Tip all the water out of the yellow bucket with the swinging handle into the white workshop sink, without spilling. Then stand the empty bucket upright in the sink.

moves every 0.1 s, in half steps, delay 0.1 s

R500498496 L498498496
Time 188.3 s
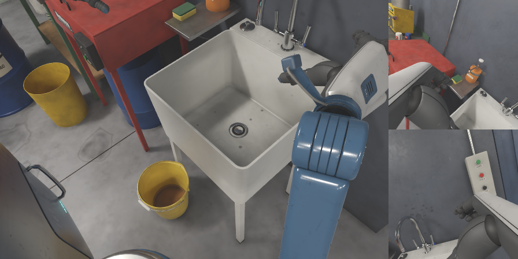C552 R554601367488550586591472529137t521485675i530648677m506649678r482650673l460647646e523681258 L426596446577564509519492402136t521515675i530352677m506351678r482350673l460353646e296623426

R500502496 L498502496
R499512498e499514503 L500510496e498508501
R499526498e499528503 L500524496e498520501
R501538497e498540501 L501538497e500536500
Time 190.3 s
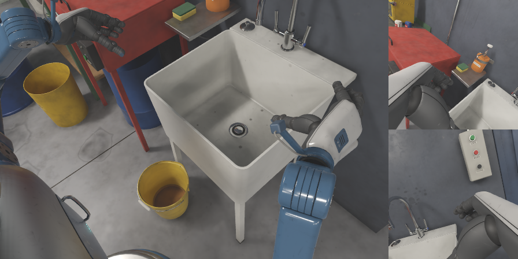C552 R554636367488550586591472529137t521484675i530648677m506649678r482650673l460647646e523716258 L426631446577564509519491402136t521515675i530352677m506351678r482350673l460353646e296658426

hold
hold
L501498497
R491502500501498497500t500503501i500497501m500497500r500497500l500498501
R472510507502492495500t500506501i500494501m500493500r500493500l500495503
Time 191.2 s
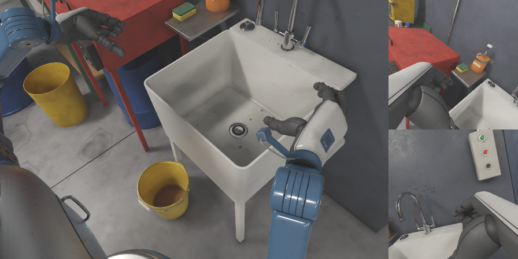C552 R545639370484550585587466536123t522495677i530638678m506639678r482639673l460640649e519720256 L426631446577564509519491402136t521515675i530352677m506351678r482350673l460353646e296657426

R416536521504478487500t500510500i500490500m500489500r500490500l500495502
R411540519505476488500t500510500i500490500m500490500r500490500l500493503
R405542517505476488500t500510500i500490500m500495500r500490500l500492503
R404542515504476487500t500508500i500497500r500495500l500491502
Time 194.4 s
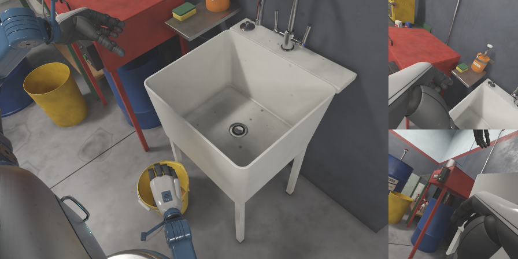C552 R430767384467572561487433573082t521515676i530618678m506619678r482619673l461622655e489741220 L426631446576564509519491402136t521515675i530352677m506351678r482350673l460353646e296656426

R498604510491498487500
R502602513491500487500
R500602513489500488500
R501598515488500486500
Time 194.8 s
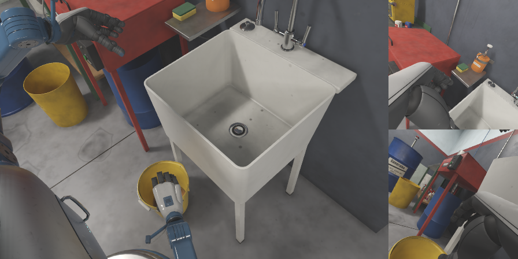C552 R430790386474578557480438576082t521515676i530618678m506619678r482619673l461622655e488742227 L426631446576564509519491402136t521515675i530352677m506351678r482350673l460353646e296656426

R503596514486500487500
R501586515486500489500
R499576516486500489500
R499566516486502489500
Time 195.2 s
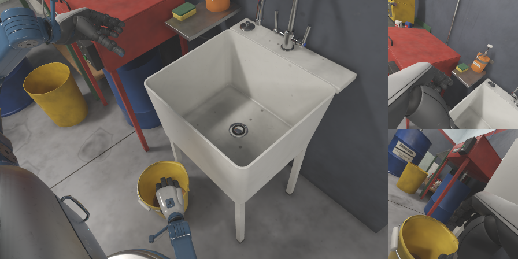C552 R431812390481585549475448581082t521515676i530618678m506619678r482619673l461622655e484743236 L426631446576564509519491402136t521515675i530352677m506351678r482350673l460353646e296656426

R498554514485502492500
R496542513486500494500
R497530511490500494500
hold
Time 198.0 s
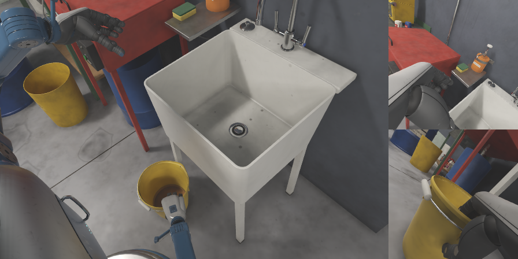C552 R429858396488592537471461587027t521539677i530588678m506588678r483588673l461590655e472742269 L426631446577564509519491402136t521515675i530352677m506351678r482350673l460353646e296656426

Rt500505500i500494500m500495500r500495500l500502500
Rt500505500i500494500m500495500r500495500
Rt499500500i500494500m500495500r500495500
Rt500499500i500494500m500495500r500495500
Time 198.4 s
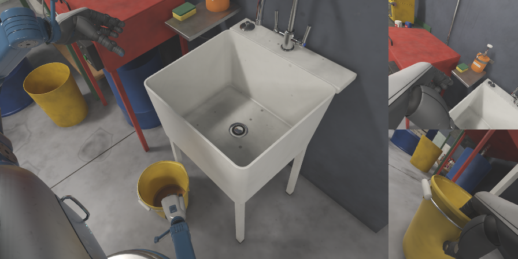C552 R429858396488592537471461587016t522544677i530580678m506581678r483582673l461591655e472742269 L426631446577564509519491402136t521515675i530352677m506351678r482350673l460353646e296656426

Ri500494500m500495500r500495500
Rt500503500i500498500m499500500r500495500
Rt501516496i500493497m500497498l500499500
Rt502529491i499487494m500494497r500496498
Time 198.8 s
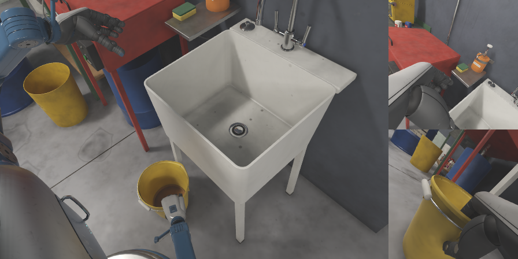C552 R429858396488592537471461587011t521543677i530574679m506576678r482576673l461591655e473742269 L426631446577564509519491402136t521515675i530352677m506351678r482350673l460353646e296656426

Rt504539485i499483492m501491496r501494497l500498500
hold
Ri498485494m500495498
Ri497485493l500497500
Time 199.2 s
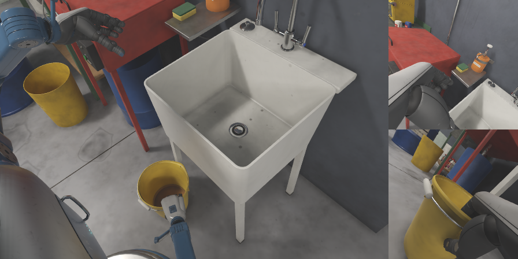C552 R429858396488592537470462587000t522549676i531569676m506570675r482576673l461591655e473742269 L426631446577564509519491402136t521515675i530352677m506351678r482350673l460353646e296656426

R501490502i497484493
R501478502
R499462503501502502500l500498499
R498448501t504537485i501481492m501494497l500498500
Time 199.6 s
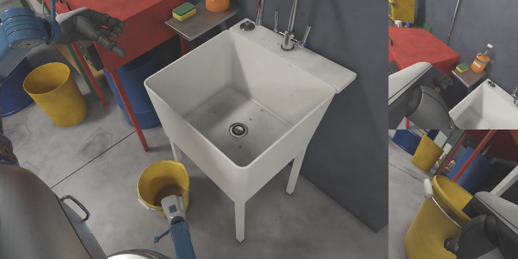C552 R429857396488592536470462587000t521549676i527569677m506570676r483576673l461589655e473742268 L426631446577564509519491402136t521515675i530352677m506351678r482350673l460353646e296656426

R498438501501500502500
R496428502501498502500
R492416502504498503500t505540484m500496498r500498499
R489396497506496504500
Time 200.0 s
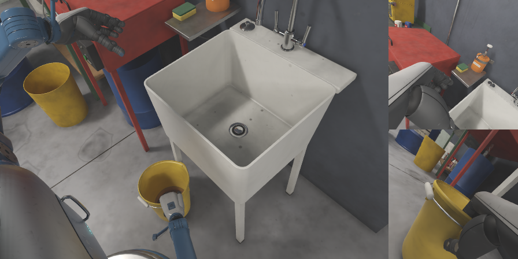C552 R429848394489594532468466589000t521547677i526568677m506568675r483573672l461589655e477743261 L426631446577564509518491402136t521515675i530352677m506351678r482350673l460353646e296656426

R489392492508492503500e530498458
R487392489508490503500l499498500e537492467
R486390485506488504500e548486475
R485380483506488504500e560480481
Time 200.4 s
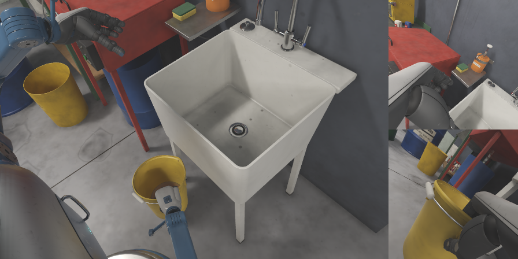C552 R427830392489595529464469588000t521548677i526569677m506568675r483573672l461588655e482743251 L426631446577564509518491402136t521515675i530352677m506351678r482350673l460353646e296657426

R485374480507486505500e564476485
R487372480507484505500e567472490
R486374478506484504500e569466498
R486374478506482504500r500499500l499498500e568462505
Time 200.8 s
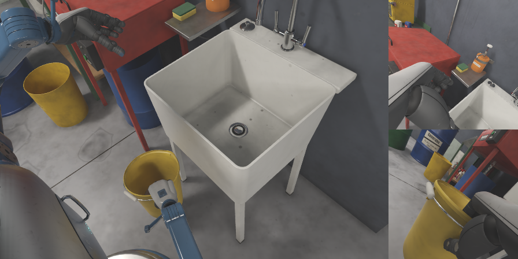C552 R425807387487596525455471585000t521548677i526569677m506568675r483573672l461587655e493739248 L426631446577564509518491402136t521515675i530352677m506351678r482350673l460353646e296657426

R490374476506482504500e566460506
R493374477507482505500e565458509
R494374476507484505500e565456512
R494374476505484506500i501480491m500497499l500498500
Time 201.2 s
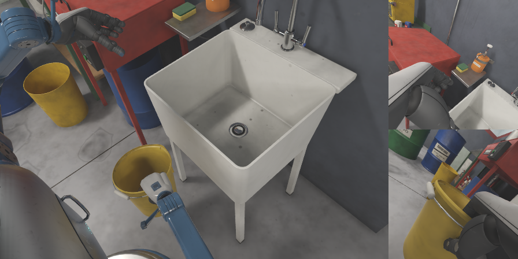C552 R424784381485596522445473579000t521548677i526569677m506568675r483573672l460586655e506731250 L426631446577564509519491402136t521515675i530352677m506351678r482350673l460353646e296657426

R496372475505482504500
R501372475505482504500
R502372474505482506500t503540484i498482492l499498499
R505374475505484506500
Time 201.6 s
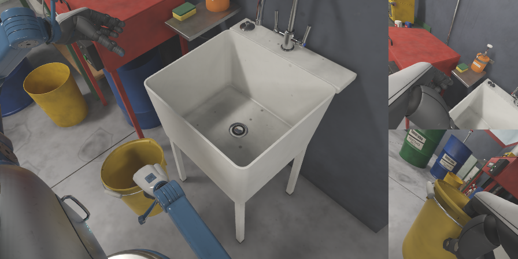C552 R424760375484597519436475573000t523548677i530569677m505568676r483573672l461585655e518721255 L426631446577564509519491402136t521515675i530352677m506351678r482350673l460353646e296657426

R510374475505484506500t502540484i496484492
R511376474505484506500i492486494l498500500
R517376476505486506500
R518374477505486506500t500540484i494483493l499499500
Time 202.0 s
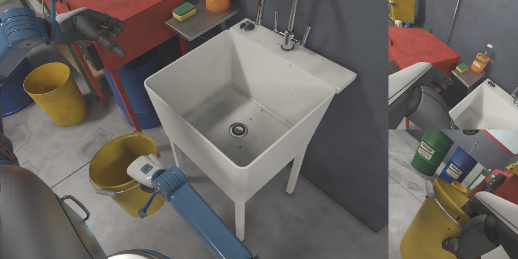C552 R426737370483597516428476565000t524547677i534569677m506568675r482573673l461585655e529708260 L426631446577564509519491402136t521515675i530352677m506351678r482350673l460353646e296657426

R519374477505486509500t501541483i495482491
R523376475504486507500
R528378476505486506500i492484492m501497498l500498500
R532380479505488506500
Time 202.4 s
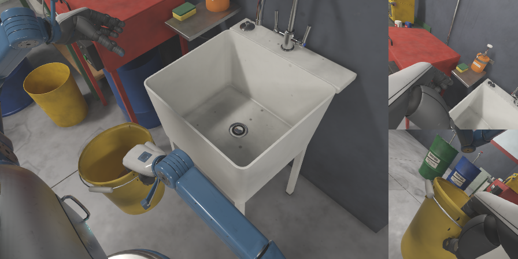C552 R431713365481597514422477558000t524547677i535568677m505568676r482574673l461587655e538694265 L426631446577564509519491402136t521515675i530352677m506351678r482350673l460353646e296657426

R532378479504488507500t502541484i496482492r500499500l501498500
R536378479504490507500i503480491l501498500
R539380480504490507500
R542384481504490507500
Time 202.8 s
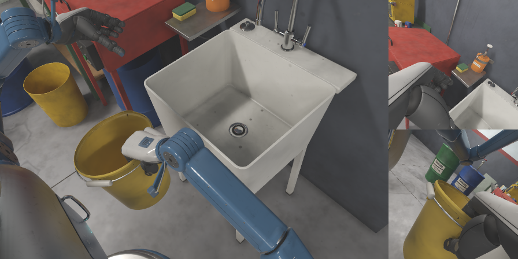C552 R439691361482598512417478552000t522547677i530568677m506568676r482573673l462585655e546679267 L426631446577564509519491402136t521515675i530352677m506351678r482350673l460353646e296657426

R545384482504492507500t503541483i499481491r501495498l499499500e521452489
R551386485504494507500e521454485
R554386486504494507500e520452485
R556388487503496505500e518456486
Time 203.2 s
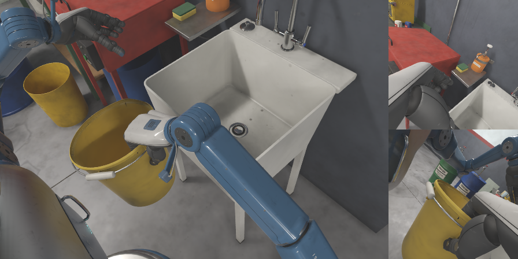C552 R448669357482598510414479547000t522547677i531568677m506568675r483572673l462585655e551665266 L426631446577564509519491402136t521515675i530352677m506351678r482350673l460353646e296657426

R560390489503496505500e513456491
R563392492503498505500e512456492
R567394495502500504500e512456492
R570398496502502504500e508450494
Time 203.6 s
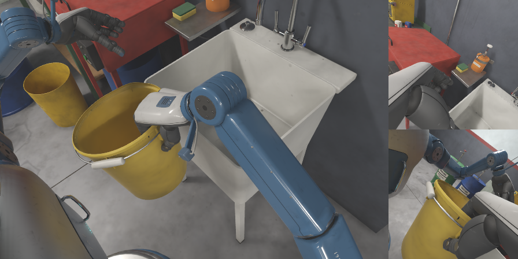C552 R461649355483598509413480545000t522547677i531568677m506568675r483572673l462585655e554653265 L426631446577564509519491402136t521515675i530352677m506351678r482350673l460353646e296657426

R574402500502504504500e507448492
R578406503501506502500
R582410507502508499500
R586416510501512497500
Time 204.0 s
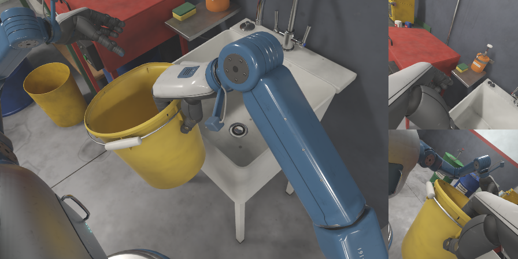C552 R477631356486599507413484547000t522547677i531568677m506568675r483572673l462585655e556640264 L426631446577564509519491402136t521515675i530352677m506351678r482350673l460353646e296657426

R590422512498514496500
R593428515496516493500
R595436519495516489500
R598444519493518486500e492438506
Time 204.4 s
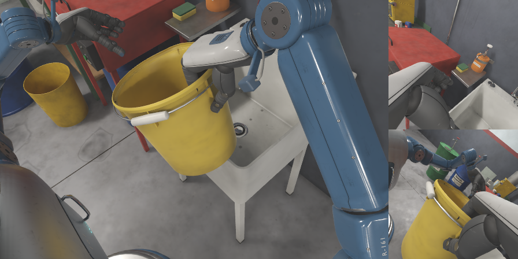C552 R497617359493600503417493556000t522547677i531568677m506568675r483572673l462585655e556628265 L426631446577564509519491402136t521515675i530352677m506351678r482350673l460353646e296657426

R599454521489518483500e488436515
R600462523486518478500e483434520
R593472524484516477500e479418515
R585480521482516478500e475410504
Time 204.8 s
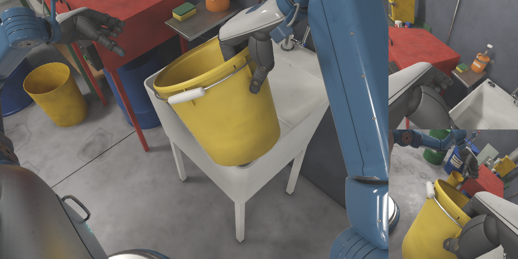C552 R519610365508599491425512566000t522548677i531569677m506568675r483572673l462585655e553613268 L426631446576564509519492402136t521515675i530352677m506351678r482350673l460353646e296657426

R575484520484514477500t503539484i496483493m500495498l500497499e471418510
R565488516485512479500e470430516
R557494515486510482500e469436518
R550496515487508484500i501479491m501494496e468444521
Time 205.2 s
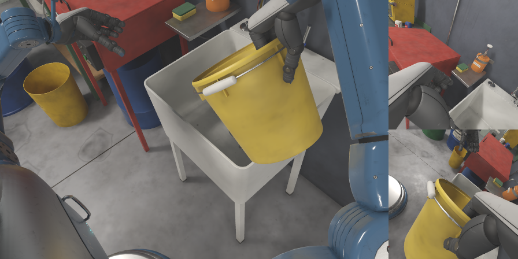C552 R537610368522594473436535569000t521550676i526571678m506569676r483572673l461583655e547596271 L426631446576564509519492402136t521515675i530352677m506351678r482350673l460353646e296657426

R546496510488506486500t503533486i502476489m501492495r500495498e470456525
R538496508490504485500e473468527
R529494503492504488500e476476524
Rr501492497e487486514
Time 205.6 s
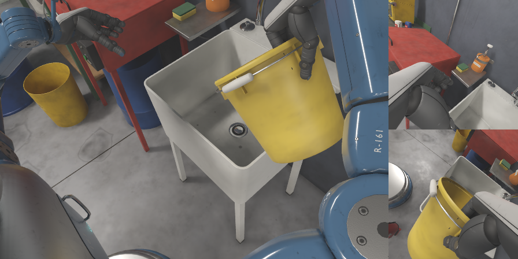C552 R547612371530587461444549567000t525553676i531573679m506570677r482573674l461582655e541586276 L426631446576564509519491402136t521515675i530352677m506351678r482350673l460353646e296657426

hold
hold
Rt499532486 L498498496
R499488498i496475489m501491495r502492496
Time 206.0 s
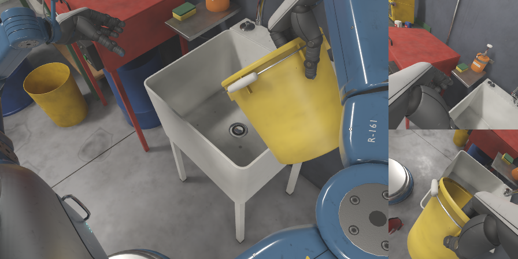C552 R549612371532585459446552566000t525553676i531573679m506570677r482572674l461582654e540584277 L426631446577564509519491402136t521515675i530352677m506351678r482350673l460353646e296658426

hold
R504492503498496496500 L498496496
R506498515494488492500e473488539
R505502527489482488500t498532487i495475488e459478552
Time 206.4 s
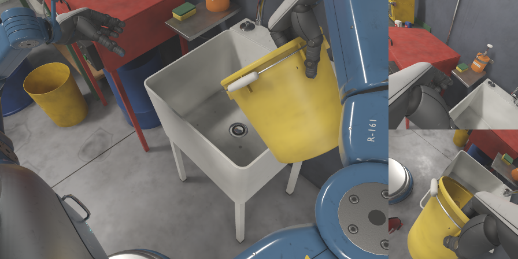C552 R550612372533585459446553566000t525553676i532573679m507570677r482573674l461582654e540584278 L426631446576564509519491402136t521515675i530352677m506351678r482350673l460353646e296658426

R504504534487480484500e457482560
R503504537486480482500e456490568
R503506537486478482500e456496568
R500506536487478480500e456500563
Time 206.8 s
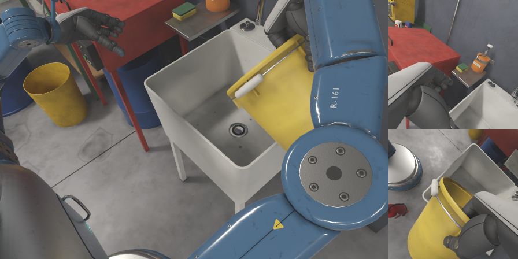C552 R553615379547577456444564552000t524554676i530574679m507570677r482572674l462582654e532581289 L426631446576564509519491402136t521515675i530352677m506351678r482350673l460353646e296658426

R496504531487478480500t498530487i498473488e458500558
R492502529488480481500e461502551
R491500527491482482500e465502545
R490500523494484483500e471502540
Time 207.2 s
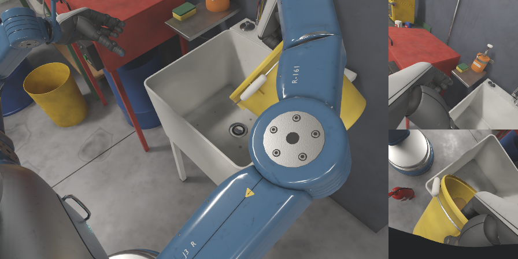C552 R554617387562566458445575536000t524554676i528574679m507570677r482571673l462582654e524581299 L426631446576564509519491402136t521515675i530352677m506351678r482350673l460353646e296657426

R489502522494486483500e473502534
R489500519494488485500e474500532
R489498517494488485500t497530487m500490494e476502528
R488496515495488487500e477502525
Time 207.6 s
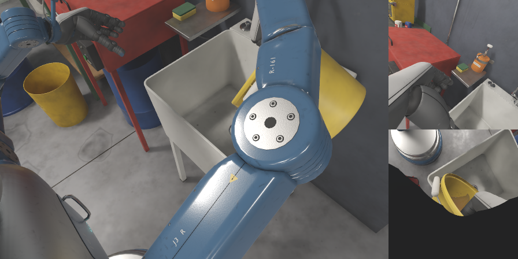C552 R553619392573556461450583526000t523554676i528574679m507571677r482572673l462582654e520581304 L426631446576564509519491402136t521515675i530352677m506351678r482350673l460353646e296657426

R488498515496488488500e479502524
R487498514496488488500e480502522
R487498514496488488500e481502521
R485498514497488486500e483506520
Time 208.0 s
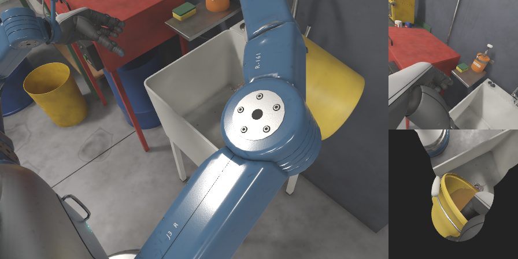C552 R551620397580549466454587519000t523554676i528574679m506571677r482572673l462582654e517580307 L426631446576564509519491402136t521515675i530352677m506351678r482350673l460353646e296657426

R485498514497488486500e488510520
R484498513498488487500t497529488e489510519
R484496513498488487500e486504516
R483498511498488487500e485502514
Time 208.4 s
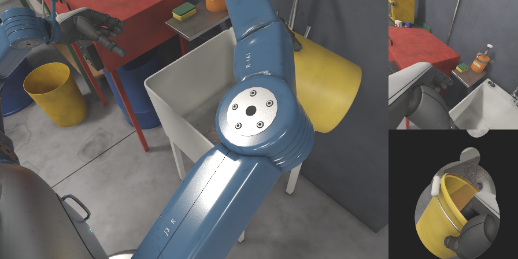C552 R549620401586542472460591513000t523554676i528574679m506571677r482572673l462582654e516581309 L426631446577564509519491402136t521515675i530352677m506351678r482350673l460353646e296657426

R483498511498490487500e485502514
R483498511498490487500
R483498511498488487500
R482498509500488487500e497516513
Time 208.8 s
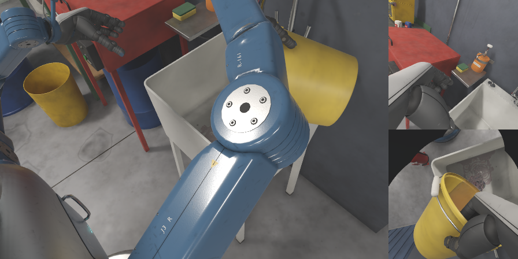C552 R546621404591535479466594508000t523554676i528574679m506571677r482572673l462582654e514581311 L426631446577564509519491402136t521515675i530352677m506351678r482350673l460353646e296657426

R481498507500490487500e500520513
R481500507498490487500e497520515
R481498507498488487500e496514513
R481500507500488487500t496529488i499472487
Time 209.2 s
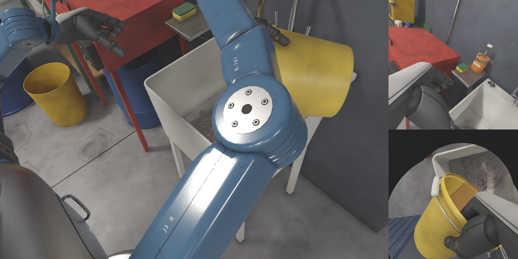C552 R543622408595528486473596504000t523554676i528574679m506570677r482572673l462582654e514583312 L426631446577564509519491402136t521515675i530352677m506351678r482350673l460353646e296657426

R481498507501490488500
R480500506501490488500
R480500506501490488500
R482502505501490488500
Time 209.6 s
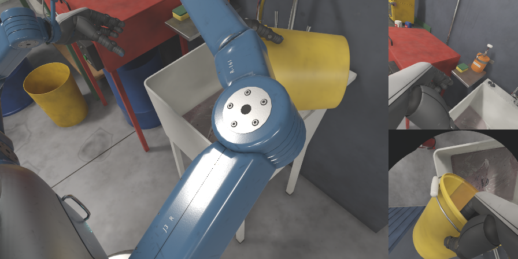C552 R539622410598520494480598502000t523553676i530573679m506570676r482572673l462582654e514584312 L426631446577564509519491402136t521515675i530352677m506351678r482350673l460353646e296657426

R481500503499490489500e498512510
R481502503499488489500e503518510
R481502503501488488500e504518507
R480502501502490486500
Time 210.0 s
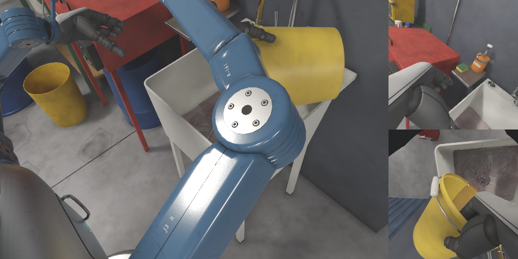C552 R535623412599513502487599500000t523553676i530573679m506570676r482571673l462582654e515585312 L426631446577564509519491402136t521515675i530352677m506351678r482350673l460353646e296657426

R479500502502490486500
R479500502500488487500
R479502502501488488500e503514505
R479502499503488487500e506522508
